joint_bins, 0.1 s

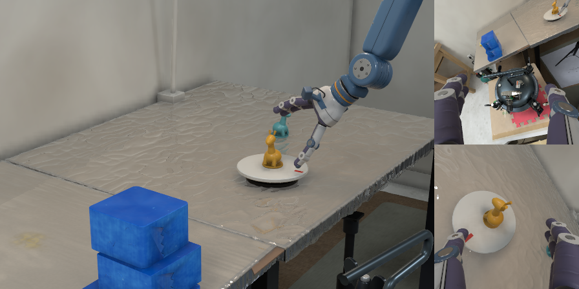R joints 115 21 92 36 31 14, 659 -449 99, 58 -42 -70, 4 -84 54, 126, tips 0 -75 145, 12 74 147, -12 75 147. L joints 158 54 116 15 -11 -31, 592 280 299, 63 -50 -60, -78 -46 -43, 126, tips 0 75 145, 12 -74 147, -12 -74 147. Torso joints 707. Camera 1124 1018 621, -19 -92 -34, -98 20 0

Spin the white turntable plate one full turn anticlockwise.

128 129 126 131 127 109 255 128 128 128 128 128 128 128 128 128 128 128 128 128 128 128 255 128 128 128 128 128 128 128 128 128 128
